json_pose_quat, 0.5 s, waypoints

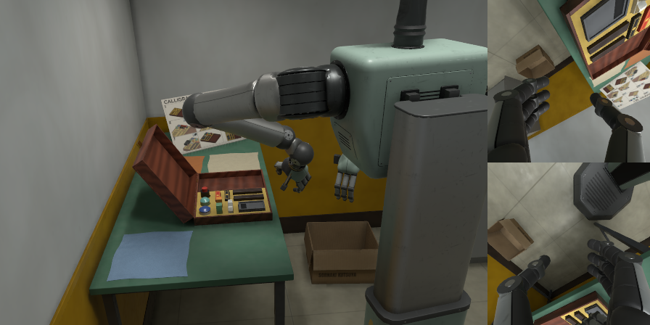R 389 -59 141, 0 0 -100, -74 67 0, 59, tips 0 -39 145, 23 37 147, 0 38 147, -23 37 147. L 504 118 161, 69 -7 -72, 54 71 45, 64, tips 0 44 145, 23 -39 147, 0 -38 147, -23 -39 147. Base. Camera -769 545 858, 89 -18 -42, -22 -98 -4
{"right": {"position": [0.389, -0.059, 0.141], "rotation": [0.001, -0.406, 0.914, -0.001], "gripper": 0.059, "thumb": [0.000, -0.039, 0.145], "index": [0.023, 0.037, 0.147], "middle": [0.000, 0.038, 0.147], "ring": [-0.023, 0.037, 0.147]}, "left": {"position": [0.504, 0.118, 0.161], "rotation": [0.354, 0.365, 0.854, 0.112], "gripper": 0.064, "thumb": [0.000, 0.044, 0.145], "index": [0.023, -0.039, 0.147], "middle": [0.000, -0.038, 0.147], "ring": [-0.023, -0.039, 0.147]}, "base": [0.000, 0.000, 0.000]}

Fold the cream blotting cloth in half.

{"right": {"gripper": 0.060, "thumb": [0.000, -0.040, 0.145], "index": [0.023, 0.038, 0.147], "ring": [-0.023, 0.038, 0.147]}, "left": {"position": [0.509, 0.087, 0.142], "rotation": [0.304, 0.514, 0.796, 0.099], "gripper": 0.060, "thumb": [0.000, 0.040, 0.145], "index": [0.023, -0.037, 0.147], "middle": [0.000, -0.039, 0.147], "ring": [-0.023, -0.037, 0.147]}}
